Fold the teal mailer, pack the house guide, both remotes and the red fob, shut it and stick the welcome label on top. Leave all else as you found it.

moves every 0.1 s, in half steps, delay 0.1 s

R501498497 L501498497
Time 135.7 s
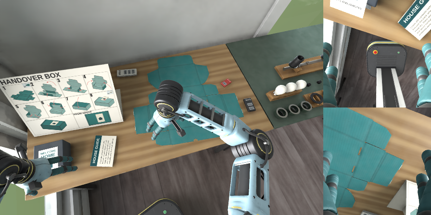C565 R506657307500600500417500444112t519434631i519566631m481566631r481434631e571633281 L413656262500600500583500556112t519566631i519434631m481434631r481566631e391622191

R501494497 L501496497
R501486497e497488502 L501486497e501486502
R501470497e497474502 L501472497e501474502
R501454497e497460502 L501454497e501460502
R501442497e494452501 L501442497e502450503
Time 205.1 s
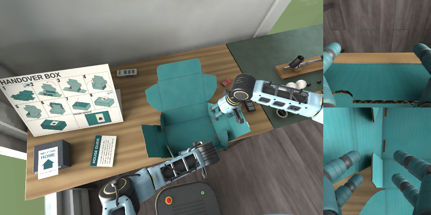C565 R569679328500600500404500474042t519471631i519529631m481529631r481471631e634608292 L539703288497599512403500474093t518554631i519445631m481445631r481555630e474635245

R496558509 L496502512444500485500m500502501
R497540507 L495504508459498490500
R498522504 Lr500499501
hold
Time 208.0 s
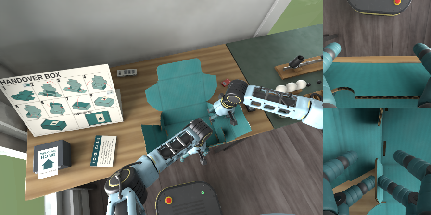C565 R568689330500600501404500473045t519467631i519529631m481507625r481493626e630612292 L539702289504598483403499475093t519554631i519445631m481445631r481555631e478633251

R496522448 Lt500500499
R496530451e508510490 Lm500505502
R496534455e505510492 Lr500494501
R499528468
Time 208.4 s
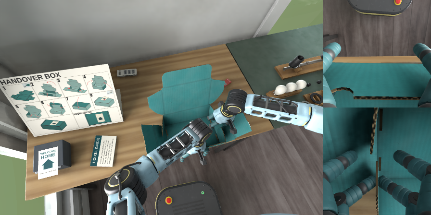C565 R568692322500600501404500473045t519467631i519529631m481507625r481493626e633614290 L538702289505598483403500474093t519554631i519445631m481444631r481555630e478633251

hold
Lr500494502
Lt500500501
Lm500506502
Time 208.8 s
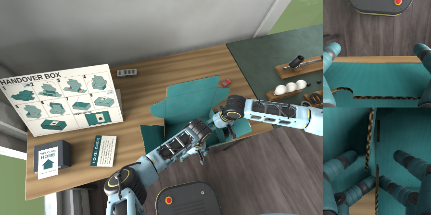C565 R568695319500600501404500474045t519467631i519529631m481507625r481493626e633615289 L538702289505598483403500474093t519554630i519445631m481445631r481555630e478633251

hold
Rt500517500i500491501 Lr500493502
Rt500519499i500488499 L497512499
Rt500519499i500488499 Li500501500m500506501
Rt500519496i500487497
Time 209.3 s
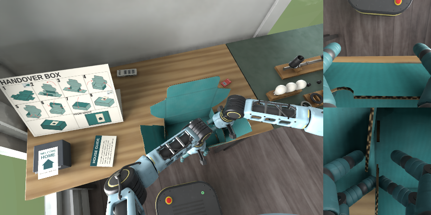C565 R568695319500600501404500474027t519480631i519523631m481507625r481493626e633615289 L538702289505598483403500474093t519554631i519445631m481445631r481555631e478633251

Rt500515497i500488498
Ri500488497 Lr500492502
Rt500506498i500489497
Rt500508496i500488496
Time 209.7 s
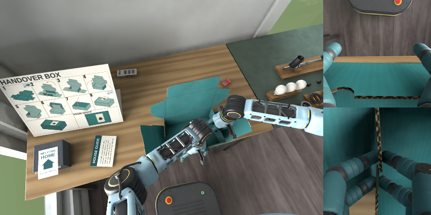C565 R568695319500600501404500474000t519496629i519511630m481507625r481493626e633615289 L539702289505598483403500474092t519554631i519446631m481445631r481556631e478633251

hold
Rt500504498 Li500499501
Rt500507497 Li500499500m500506501
Rt500510495 Lr500491501
Rt500514492 Lr500491502
Rt500517490 Lm500507502
Rt500518488
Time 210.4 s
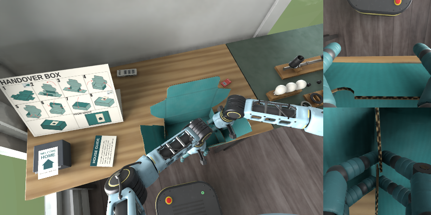C565 R568695319500600501404500474000t519497628i519511630m481507625r481493626e633615289 L539702289504598483403500474093t519554631i519445631m481445631r481555631e478633251

Rt500519487i500487495 L500500500500500500500r500490502
hold
hold
Lm500506501r500492501
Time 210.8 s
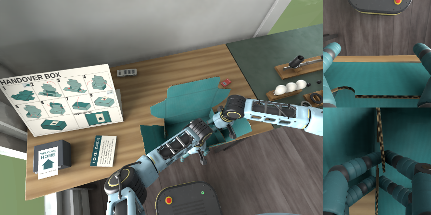C565 R568695319500600501404500473000t518500627i519514631m481507625r481493626e633615289 L539702289504598483403500475093t519554631i519445631m481446632r481554632e478633251

hold
L499500498500500500500m500504500r500494500
Lr500495500
Lt500501499m500503500r500497500
Lm500501500r500499500
L499500498500500500500r500501500
Lm500499500r500502500
Lt500500501m500498500r500503500
Lm500497500r500504500
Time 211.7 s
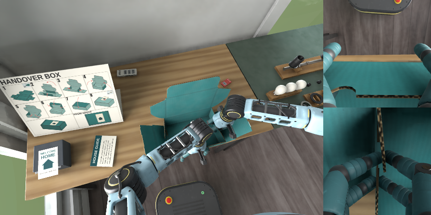C565 R568695319500600501404500473000t518501627i519514631m481507625r481493626e634615289 L539702289504599484403500475094t519555631i519445631m481449632r481550632e478633251

Lm500497500r500504500
R499502498508502502500 Lt500511500i500488500m500484499r500515499
R500504496522502505500 Li500486499m500482498
R501506494536500509500 Li500487499m500487499
R502510492545500512500 Li500496500m500497500
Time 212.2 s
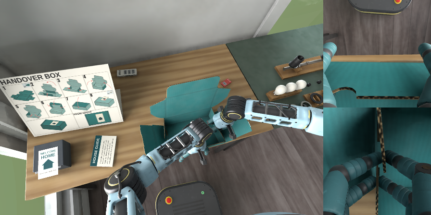C565 R568695319499600505403500474000t518501627i519514631m481507625r481493626e635615288 L539702290504599484403500475111t519564631i519437631m481436631r481562631e478633251

R499508491540500511500 L500484493506500501500i500501500
L500460484519498505500
L497424480528498507500i500502500
L493392485525500506500m500501500
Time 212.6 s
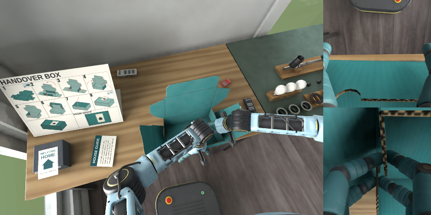C565 R568696319493597525403500474000t518503625i519516632m481507625r481493626e640616285 L539700289503599487403500475112t519566631i519433631m481433631r481566631e477633251

L474376500517500504500
L447380516510500501500
L410404534506500499500
R499502498502500499500 L379432551504500495500
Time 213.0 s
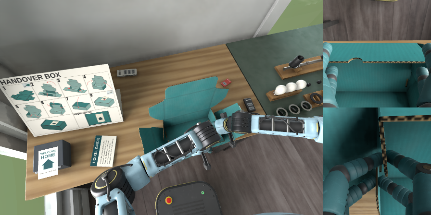C565 R568696319493596526403500474000t518503625i519516632m481507625r481493626e640616284 L536682289501600499403501474112t519566631i519434631m481434631r481566631e469630250

L356454556502500492500
L343466554504500491500
L338470534504500488500
L335472507505500485500
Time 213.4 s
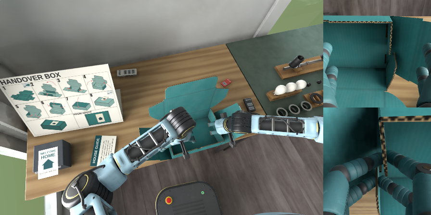C565 R568696319493596526403500474000t518503625i519517632m481507625r481493626e640616284 L518673296505600500404505474112t519566631i519434631m481434631r481566631e454623247

L345476485505500485500
L361478473505500485500
L397484474
L440490483503500493500
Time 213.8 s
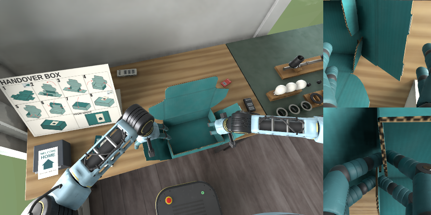C565 R568696319493596526403500474000t518503625i519517632m481507625r481493626e640616284 L493669297513599503404513474112t519566631i519434631m481434631r481566631e438614232

hold
hold
hold
hold
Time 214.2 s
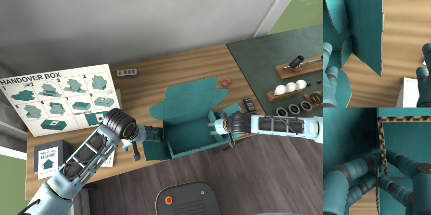C565 R568696319493596526403500474000t518503625i519517632m481507625r481493626e640616284 L483668295517598505405518475112t519566631i519434631m481434631r481566631e434610227

L467510488500498496500
L430520477501498490500
L391536464504496483500
L374550460508496479500
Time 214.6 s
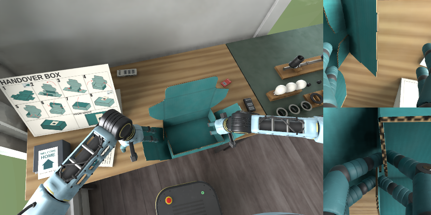C565 R568696319493596526403500474000t518503625i519517632m481507625r481493626e640616284 L479669294519598505405519474112t519566631i519434631m481434631r481566631e433608224

L396572465509496476500
L434592477509496476500
L472606489509498476500
L495604496508498479500
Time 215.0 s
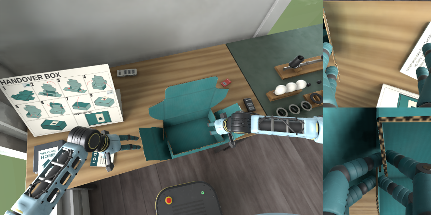C565 R567696319493596526403500474000t518503625i519517632m481507625r481493626e640616284 L462679288531595509409533473112t519566631i519434631m481434631r481566631e429601214

L502574496505498485500
L503542498
hold
hold
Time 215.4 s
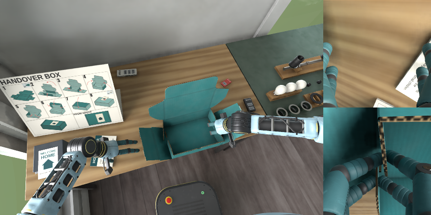C565 R568696319493596526403500474000t518503625i519517632m481507625r481493626e640616284 L462693288541591512413542474112t519566631i519434631m481434631r481566631e432608214

hold
hold
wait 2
L504498500
hold
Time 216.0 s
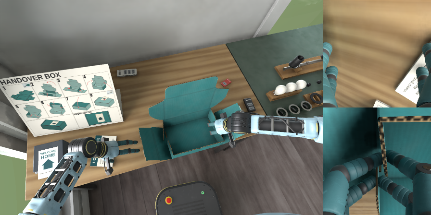C565 R568696319493596526403500474000t518503625i519517632m481507625r481493626e640616284 L462693288541591512413543474112t519566631i519434631m481434631r481566631e432608214

hold
L503498501
hold
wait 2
L518498503502500499500t500488500i500512500m500512500r500487500
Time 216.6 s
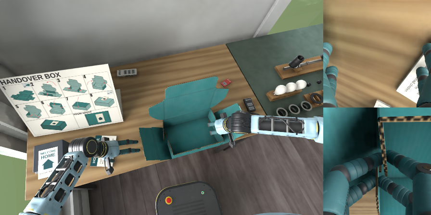C565 R568696319493596526403500474000t518503625i519517632m481507625r481493626e640616284 L462693288541591512413542474112t519566631i519434631m481434631r481566631e432608214

L536498509501500497500
L550498512501500494500t500489500i500512500m500511500r500488500
L553496514503500493500t500490499i500511499m500510499r500489499
L552488515505500485500t500489500i500511500m500510500r500488500e506510510
